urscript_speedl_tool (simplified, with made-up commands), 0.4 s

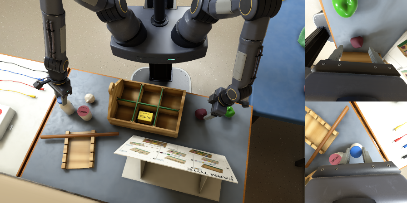R -443 973 483, -23 94 -25, -73 0 68, 35. L 220 1008 444, -33 94 10, -27 1 -96, 81. Base. Camera 1892, -3 90 43, 100 3 0

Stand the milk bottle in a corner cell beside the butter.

right: speedl(in_tool([0.033, -0.045, -0.132, 0.06, 0.00, -0.19]), a=5)
right: rq_move(185)
left: speedl(in_tool([-0.001, 0.001, 0.000, 0.00, 0.00, 0.00]), a=5)
left: rq_move(67)
set_base([0.000, 0.000, 0.000])
